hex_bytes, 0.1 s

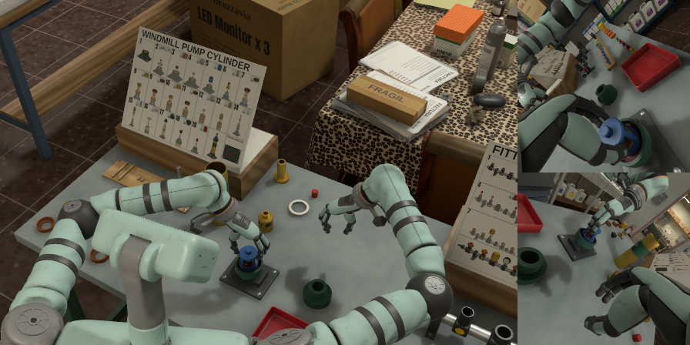R 177 1103 949, 0 100 0, -96 0 26, 31, tips 13 18 105, 20 61 106, 5 61 106. L -42 1114 891, 0 100 0, -96 0 29, 43, tips 18 -13 105, 19 -69 106, 4 -67 105. Base. Camera 1214, -1 69 72, 100 1 0

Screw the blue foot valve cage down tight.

8008008008008008009CD8008008008008008008008008008008008008008008005F47EE8198007FF7EA8008067EC800800800800
